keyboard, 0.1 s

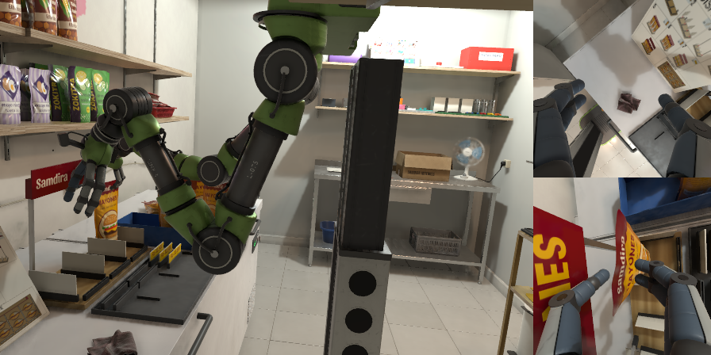R -590 329 1585, -25 88 41, 94 32 -11, 34, tips 0 -26 146, 12 25 147, -12 25 146. L -390 225 869, -29 93 -24, -63 1 78, 102, tips 0 61 145, 12 -59 147, -12 -59 147. Base. Camera 1477, 1 17 99, 100 -6 0

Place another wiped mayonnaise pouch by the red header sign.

R> d4 r16 s7
